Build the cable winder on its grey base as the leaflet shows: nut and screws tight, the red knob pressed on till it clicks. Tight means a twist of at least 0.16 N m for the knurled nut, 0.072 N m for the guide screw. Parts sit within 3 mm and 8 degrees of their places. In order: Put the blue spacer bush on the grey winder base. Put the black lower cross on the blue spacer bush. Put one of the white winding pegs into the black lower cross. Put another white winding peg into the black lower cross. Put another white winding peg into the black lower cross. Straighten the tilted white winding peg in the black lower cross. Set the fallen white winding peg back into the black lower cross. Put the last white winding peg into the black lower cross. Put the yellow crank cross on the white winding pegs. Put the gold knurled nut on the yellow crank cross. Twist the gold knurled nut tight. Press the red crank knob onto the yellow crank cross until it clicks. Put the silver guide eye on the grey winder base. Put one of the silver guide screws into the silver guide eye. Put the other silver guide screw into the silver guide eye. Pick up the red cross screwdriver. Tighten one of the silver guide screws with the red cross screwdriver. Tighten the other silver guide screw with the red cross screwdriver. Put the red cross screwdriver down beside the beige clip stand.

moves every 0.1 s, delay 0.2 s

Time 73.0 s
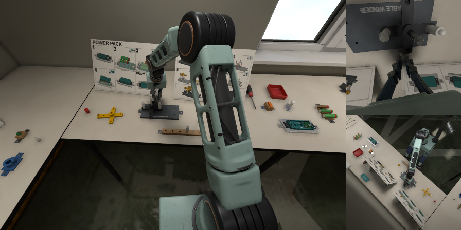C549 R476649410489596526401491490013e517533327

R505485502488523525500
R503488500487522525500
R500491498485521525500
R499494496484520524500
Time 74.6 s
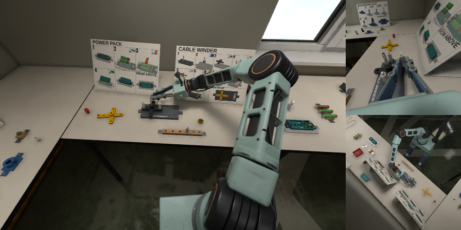C549 R475640401407536503499488599013e568561335

R500503499497500502500
hold
R500500500500500500500
hold
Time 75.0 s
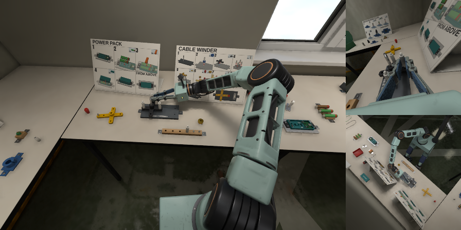C549 R475641400404528501501501600013e569566336

R500500500
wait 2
R500502500
R501504500
R501504500
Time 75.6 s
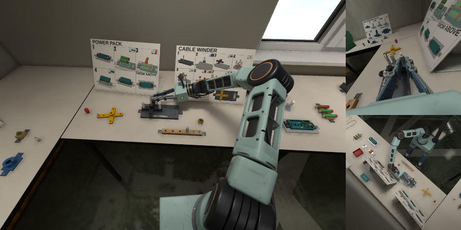C549 R475641400404528501501501600013e569566336

R501503500
R500503500
R500503500
hold
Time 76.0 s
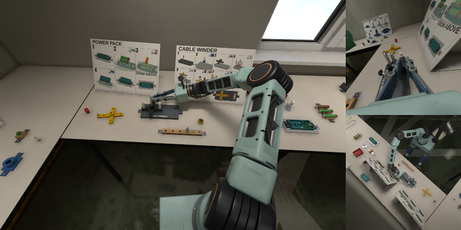C549 R475643400404528500501501600013e569567337

R500501500
hold
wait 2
R500502499
R500504499
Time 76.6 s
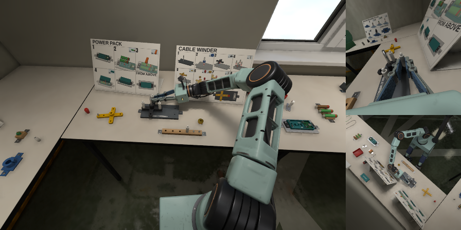C549 R475644400404528501501501600013e569568337

R500503500
hold
hold
hold
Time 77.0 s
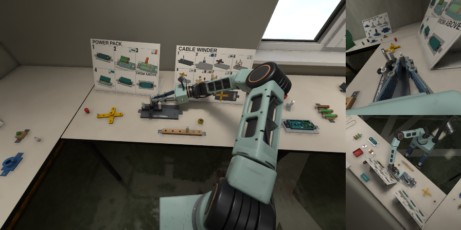C549 R475645399404528501501501600013e569569337

R500500500500500500514
hold
R500500500500500500509
hold
hold
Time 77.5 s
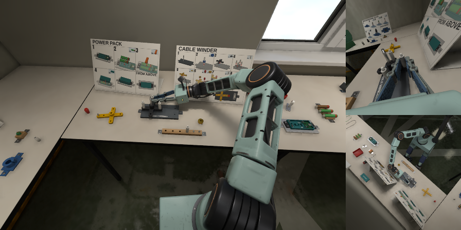C549 R475645399404528501501501600022e569569337

hold
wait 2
R509495500
R519490500499500499500
R530485498497502494500
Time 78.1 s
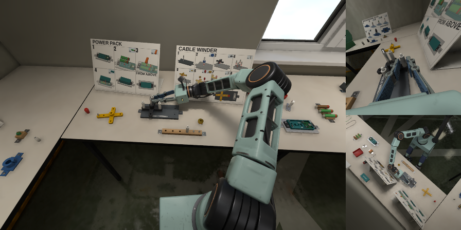C549 R475645399404528500501501600023e569569337

R535483494494503489500
R537484486492506483500
R536489479490508479500
R532492472490510478500
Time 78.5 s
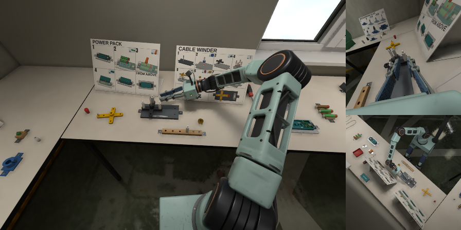C549 R489638398408539502505507600023e571558332

R528495467491511477500
R525497461493511477500
R523498457494510477500
R522499455495509478500
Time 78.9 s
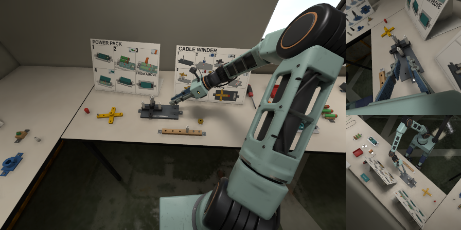C549 R503635385427568509525515596023e564530317

R522499454496509478500
R521499455497508480500
R520499458498507482500
R518500465498506486500
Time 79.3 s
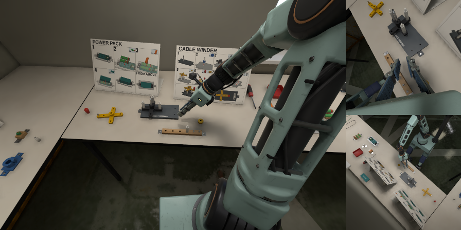C549 R513634365454588513544510589023e548511297

R515502473499505489500
R510505483499503492500
R504506491499501495500
R502505497
